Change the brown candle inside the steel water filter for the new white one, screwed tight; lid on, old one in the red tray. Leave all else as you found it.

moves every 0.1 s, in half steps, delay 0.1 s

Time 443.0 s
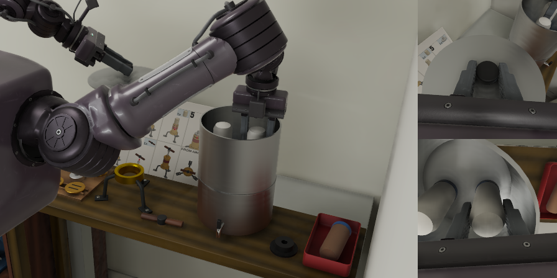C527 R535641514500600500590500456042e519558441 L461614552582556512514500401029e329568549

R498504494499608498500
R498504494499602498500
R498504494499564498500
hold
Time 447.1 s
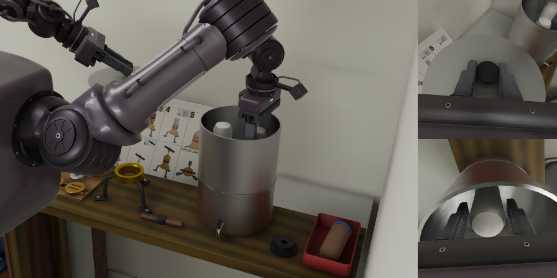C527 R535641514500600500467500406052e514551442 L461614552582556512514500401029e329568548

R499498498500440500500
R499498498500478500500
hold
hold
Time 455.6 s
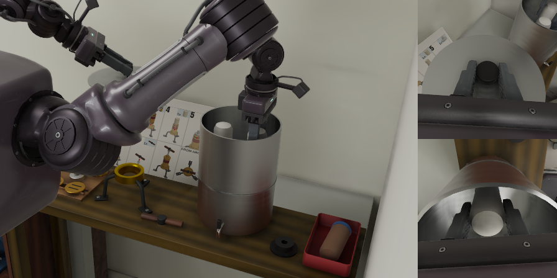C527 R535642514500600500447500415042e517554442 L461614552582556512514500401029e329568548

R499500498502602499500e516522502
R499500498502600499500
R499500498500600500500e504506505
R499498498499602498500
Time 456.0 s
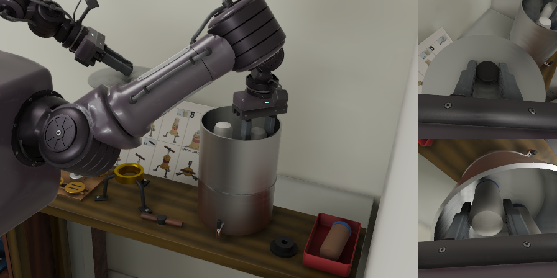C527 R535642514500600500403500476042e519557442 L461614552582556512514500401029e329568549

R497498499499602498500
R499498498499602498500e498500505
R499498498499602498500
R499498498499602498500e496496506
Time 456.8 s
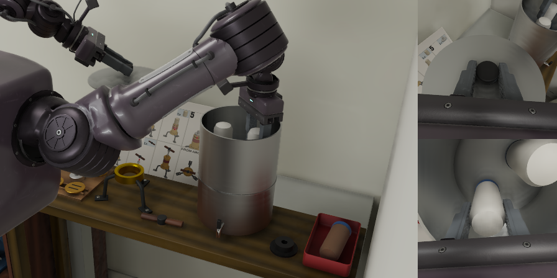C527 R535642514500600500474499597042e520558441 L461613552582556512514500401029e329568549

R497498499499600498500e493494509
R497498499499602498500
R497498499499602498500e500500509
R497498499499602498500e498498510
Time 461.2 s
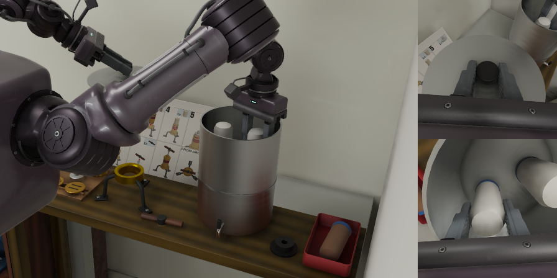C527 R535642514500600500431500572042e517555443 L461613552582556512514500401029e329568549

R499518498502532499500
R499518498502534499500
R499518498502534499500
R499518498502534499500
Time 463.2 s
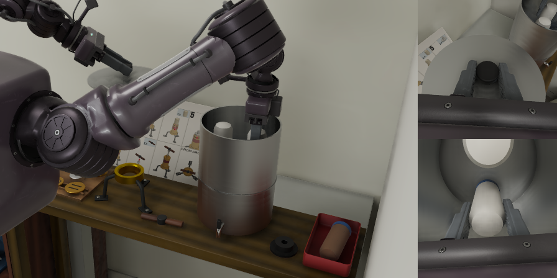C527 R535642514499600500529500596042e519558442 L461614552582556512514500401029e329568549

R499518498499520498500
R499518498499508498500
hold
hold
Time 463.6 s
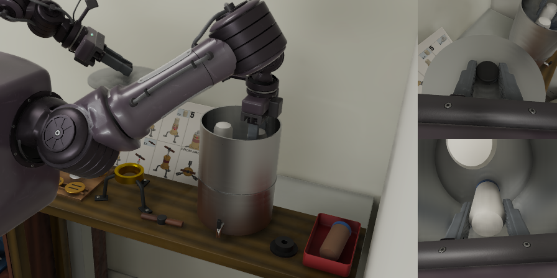C527 R535642514499600500541500591042e520559442 L461613552582556512514500401029e329568549

R499518498499514498500
R499518498499528498500
R499518498499534498500e503504503
R499518498499536498500e497496503
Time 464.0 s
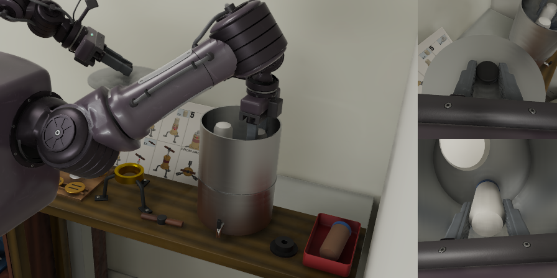C527 R535642514499600500550500587042e520559442 L461613552582556512514500401029e329568549

R499518498499534498500
R499518498499532498500
R499518498499520498500
hold
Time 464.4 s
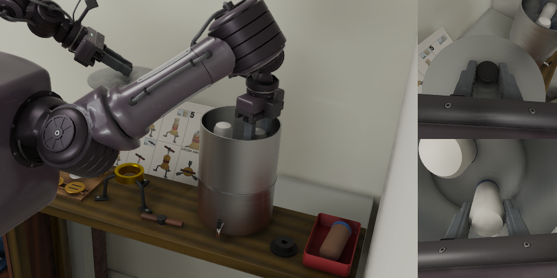C527 R535642514499600500571500570042e519558442 L461613552582556512514500401029e329568549

hold
R499518498499516498500
R499518498499530498500
R499518498499534498500
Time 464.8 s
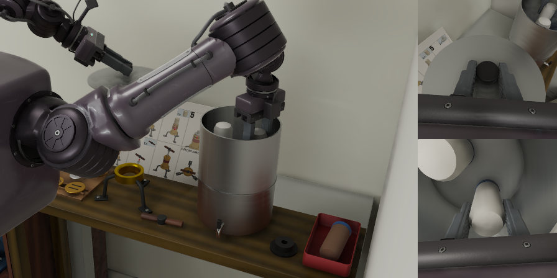C527 R535642514499600500577500564042e520559442 L461613552582556512514500401029e329568549

R499518498499534498500e502502504
R499518498499534498500e498496505
R499518498499532498500e500500504
R499518498499520498500
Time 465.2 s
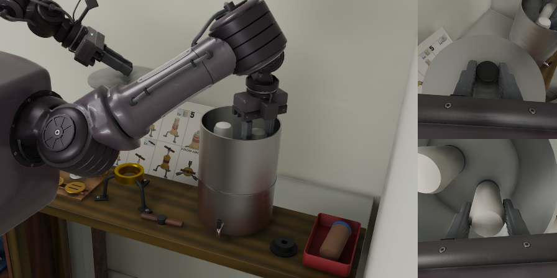C527 R535642514499600500591500543042e519558442 L461613552582556512514500401029e329568549

hold
hold
R499518498499516498500
R499518498499530498500
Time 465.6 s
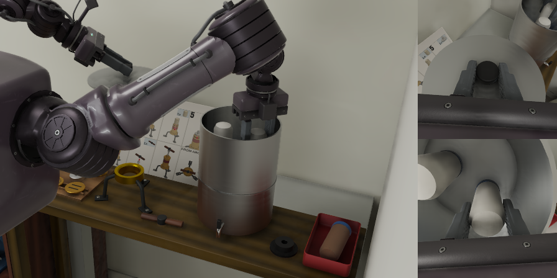C527 R535642514499600500593500536042e519558442 L461613552582556512514500401029e329568549

R499518498499534498500
R499518498499534498500
R499518498499536498500
R499518498499534498500
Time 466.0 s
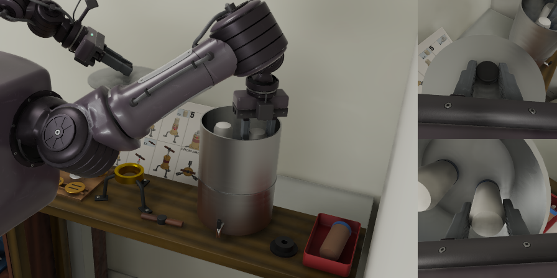C527 R535642514500600501599500513042e520559442 L461613552582556512514500401029e329568549

R499518498499522498500e501502506
R499518498499510498500
hold
hold
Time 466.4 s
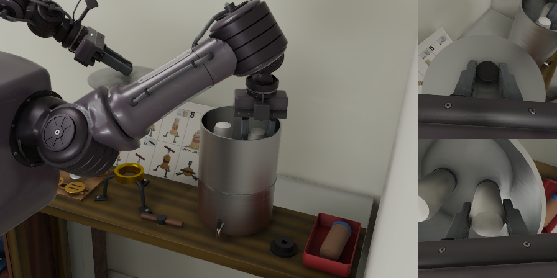C527 R535642514500600501600500501042e520559442 L461613552582556512514500401029e329568549

R498518496499518498500
R498518496499532498500
R500518496497540499500e501504506
R501500502500492500500e498498505
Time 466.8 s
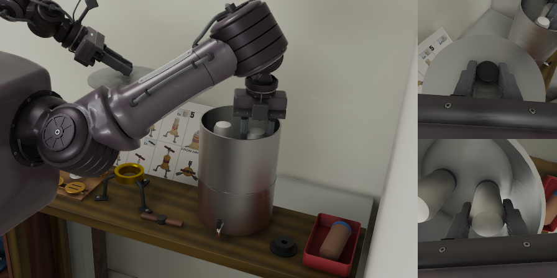C527 R534642514500600501600500491043e520559441 L461613552582556512514500401029e329568549

hold
hold
hold
hold
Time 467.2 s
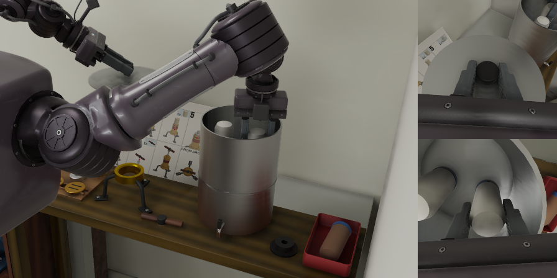C527 R535642514500600501600500496042e520559441 L461614552582556511514500401029e329568549

R497502499500500500511
hold
hold
R497500499
hold
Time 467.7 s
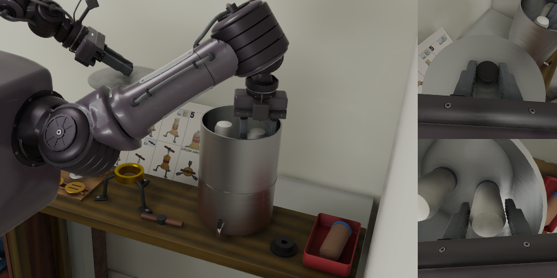C527 R535643514500600501600500497053e520559441 L461614552582556512514500401029e329568549

R497492499
R497468497e483478507
R498440496500498500519e473462507
R497414499e465456511
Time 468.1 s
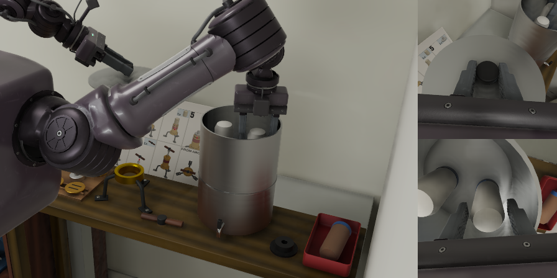C527 R535636514499600501600501497067e517554441 L461613552582556512514500401029e329568548

R499404498e454448514
R499414498e455452517
R499434498
R499466498
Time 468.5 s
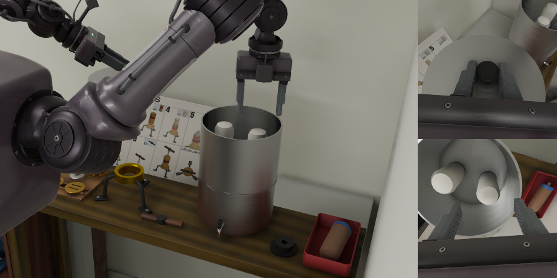C527 R535618514500600501600500498072e508545442 L461613552582556512514500401029e329568549

hold
R499500498
hold
R498498494500500500505 L500498496
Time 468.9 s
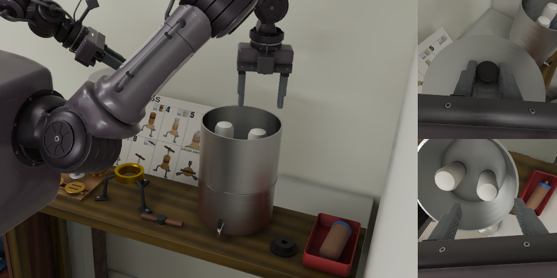C527 R535617514500600500600500497072e508544442 L461614552582556512514500401029e329568549

R496498476 L520498485501506502500
R495498452e498494464 L545498472502514504500
R496498430e491488443 L568498460500520504500
R496498415e483486431 L582498452500524504500
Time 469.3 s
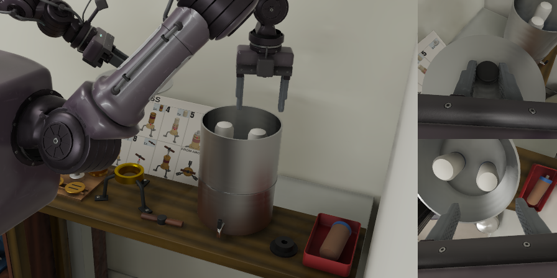C527 R534617505500600500600500498077e507543433 L470614547581558504505500400029e339564551

R495496408e482492427 L588498447502524504500
R493496409e476492430 L588498447501526502500
R494496411e475496432 L587496449498526501500
R492494416e472498440 L585496450500526500500
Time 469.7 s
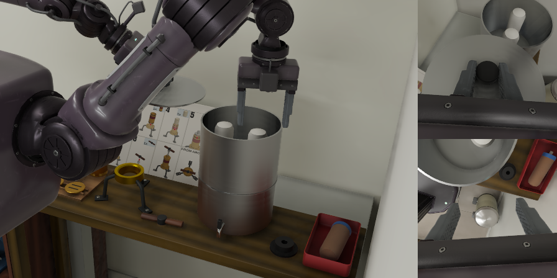C527 R534616485500600501600500497077e502542415 L491614536579560488485500401029e360562552

R492496431e468494457 L585496450499526498500
R494496450e477494473 L585496450499526498500
R496496476 L584496453498526496500
R497498493 L586496452498526494500
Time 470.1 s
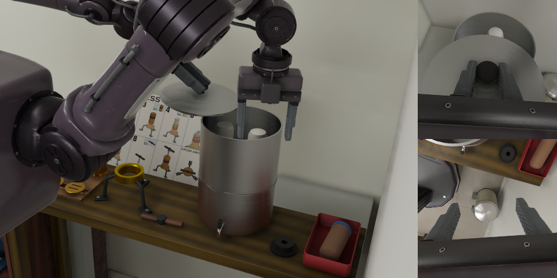C527 R533616474500600501600500498077e497542406 L511614525575560471465499406029e381564549

L582496454499524494500e593524468
L573496457499520494500e583522464
L549506468499514494500e559524475
L525516483498508496500
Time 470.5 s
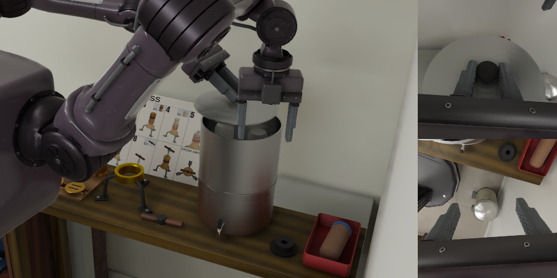C527 R534616474500600500600500497077e497542407 L527615516572557459451500413029e398569543

L507512495
R496498500 L498502501499500498500
hold
hold
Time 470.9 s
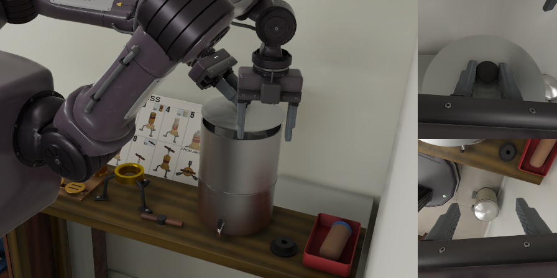C527 R533616475500600500600500497077e497542407 L529617516572556458449500414029e400571543

hold
hold
L496496500
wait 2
L495496498
hold
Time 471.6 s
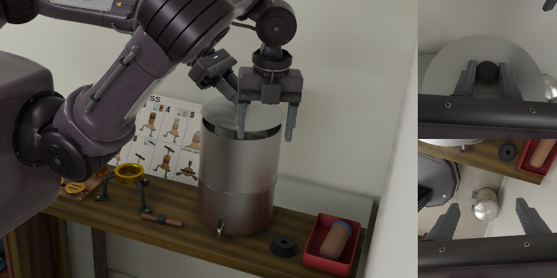C527 R534616474500600500600500497077e497542407 L528616516572556458449500414029e400571543

hold
L496508500
L496518500
L497520499
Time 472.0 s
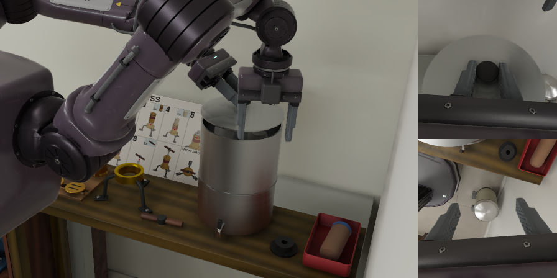C527 R534616474500600500600500497077e497542407 L528617515572556458450500414029e400571543

L497514499
L497514499
L496514500
hold
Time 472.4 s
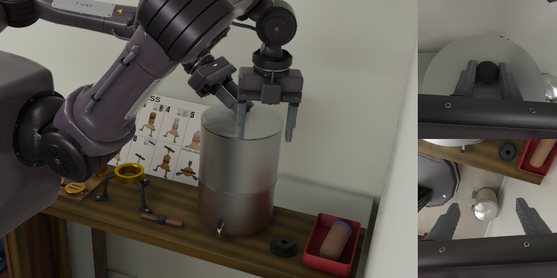C527 R534616474500600500600500497077e497542407 L528622516572556458449500414029e400574544

L497504497
hold
hold
L497498499500500500500
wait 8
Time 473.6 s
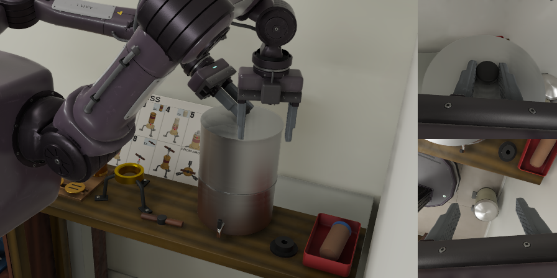C527 R533616474500600500600500497077e497542407 L528622516572555458449500414029e400574544

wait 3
L497500499500500500540
L497504497501500502540
L497502497501500502540
L497500497501500502540
L497498499500500500540
L494494501500500500531
L480482509
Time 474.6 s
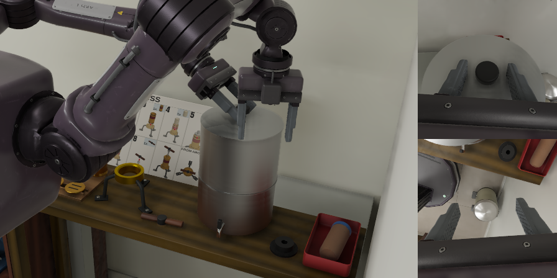C527 R534616474500600500600500497077e497542407 L528622516571556458449499414068e400574544

L464466518
L451454528
L440448533
L436444534
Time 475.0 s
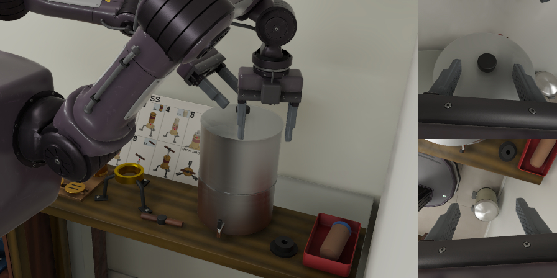C527 R533616474500600500600500497077e497542407 L519613521572556458450500414070e390569548

L440446533e446472510
L453456527
L467468519
L482482508
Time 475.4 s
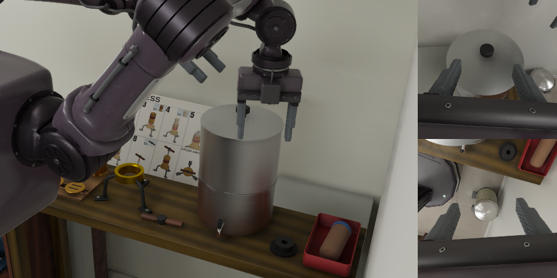C527 R533616474500600500600500497077e497542407 L508603527572556458450500414070e379564550

L492494501
hold
hold
hold
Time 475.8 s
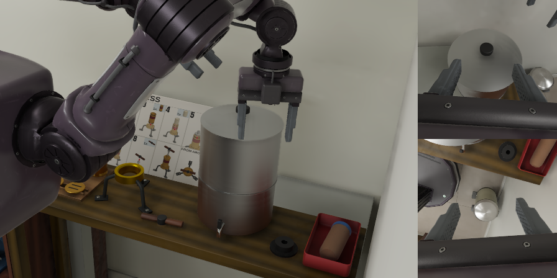C527 R534616474500600500600500497077e497542407 L508603527571556458449499414070e379564550

hold
hold
hold
hold
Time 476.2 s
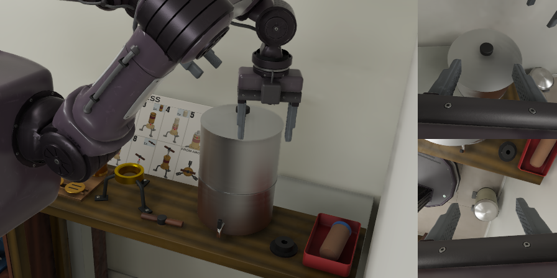C527 R534616474500600500600500497077e497542407 L508603528571556458449499414070e379564550

done
